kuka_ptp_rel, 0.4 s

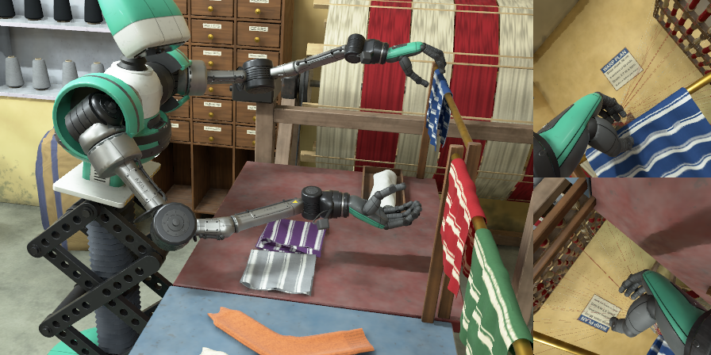R joints 50 18 -43 75 -45 -32 -97, 759 -138 977, 78 0 63, 63 5 -78, 49, tips 15 15 124, 21 79 125, 4 79 125, -13 80 122, -28 81 109. L joints 94 34 -58 65 28 -39 40, 815 235 1181, 73 0 -68, -68 1 -73, 39, tips 15 -20 125, 21 -74 126, 4 -74 125, -12 -74 121, -28 -76 109. Torso joints 210. Base. Camera 636 -1358 1513, -15 91 -39, 98 18 3

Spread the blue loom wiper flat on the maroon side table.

R: PTP_REL {A1 0.96, A2 -1.80, A3 -0.19, A4 -3.20, A5 -3.83, A6 -0.29, A7 1.38}
L: PTP_REL {A1 0.27, A2 -0.35, A3 0.03, A4 -1.16, A5 0.11, A6 0.22, A7 -0.35}
L: GRIP(38.4)
